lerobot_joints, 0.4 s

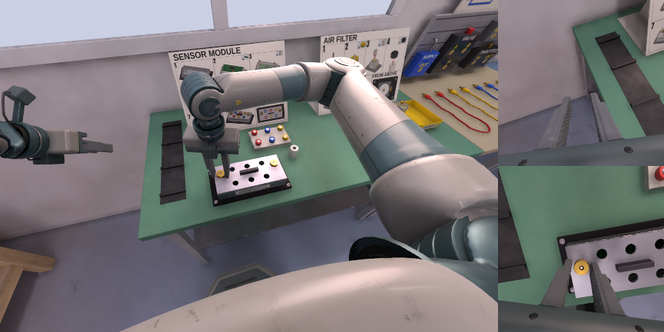R joints 85 20 -83 122 -92 97 121, 453 -22 916, 0 0 -100, -34 -94 0, 32. L joints 65 65 -57 133 -119 80 51, 588 299 981, 60 -15 -79, -23 -97 1, 34. Torso joints 656. Camera 126 -19 1372, 57 -17 -80, -28 -96 0
{"right_j1.pos": 84.5, "right_j2.pos": 20.2, "right_j3.pos": -83.0, "right_j4.pos": 122.0, "right_j5.pos": -92.0, "right_j6.pos": 97.1, "right_j7.pos": 121.2, "right_grip.pos": 25, "left_j1.pos": 65.4, "left_j2.pos": 65.2, "left_j3.pos": -56.7, "left_j4.pos": 133.3, "left_j5.pos": -119.4, "left_j6.pos": 80.2, "left_j7.pos": 50.9, "left_grip.pos": 26, "t1.pos": 656.0}

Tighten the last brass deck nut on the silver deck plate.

{"right_j1.pos": 84.7, "right_j2.pos": 20.3, "right_j3.pos": -83.4, "right_j4.pos": 122.0, "right_j5.pos": -91.9, "right_j6.pos": 96.7, "right_j7.pos": 67.5, "right_grip.pos": 25, "left_j1.pos": 65.4, "left_j2.pos": 65.2, "left_j3.pos": -56.7, "left_j4.pos": 133.3, "left_j5.pos": -119.4, "left_j6.pos": 80.2, "left_j7.pos": 50.9, "left_grip.pos": 26, "t1.pos": 656.1}
